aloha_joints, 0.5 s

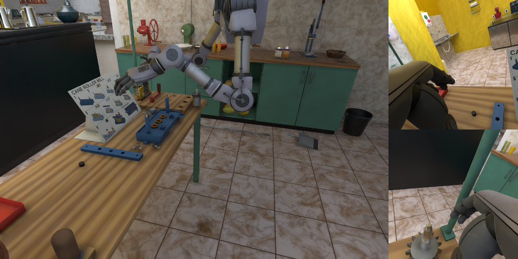R joints 21 16 71 -9 -58 67, 607 -465 156, 28 16 -95, 50 -86 0, 80, tips 15 0 124, 25 94 125, 5 94 125, -11 40 66, -27 37 60. L joints -9 17 135 0 -71 40, 458 326 324, 39 -15 -91, -86 -41 -30, 96, tips 15 12 123, 26 -105 124, 5 -106 125, -16 -106 122, -40 -102 103. Torso joints 562. Base. Camera 196 1223 645, 1 -88 -48, -100 -2 1
[-0.154, 0.303, 2.365, 0.000, -1.237, 0.706, 1.00, 0.015, 0.012, 0.123, 0.026, -0.105, 0.124, 0.005, -0.106, 0.125, -0.016, -0.106, 0.122, -0.040, -0.102, 0.103, 0.362, 0.285, 1.236, -0.150, -1.010, 1.177, 0.83, 0.015, 0.000, 0.124, 0.025, 0.094, 0.125, 0.005, 0.094, 0.125, -0.011, 0.040, 0.066, -0.027, 0.037, 0.060, 0.562, 0.000, 0.000, 0.000]

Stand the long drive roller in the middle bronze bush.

[-0.154, 0.301, 2.365, 0.000, -1.237, 0.705, 1.00, 0.015, 0.012, 0.123, 0.026, -0.105, 0.124, 0.005, -0.106, 0.125, -0.016, -0.106, 0.122, -0.040, -0.102, 0.103, 0.439, 0.228, 1.027, -0.160, -0.845, 1.097, 0.83, 0.015, 0.000, 0.124, 0.025, 0.094, 0.126, 0.005, 0.095, 0.125, -0.011, 0.040, 0.066, -0.027, 0.037, 0.060, 0.562, 0.000, 0.000, 0.000]
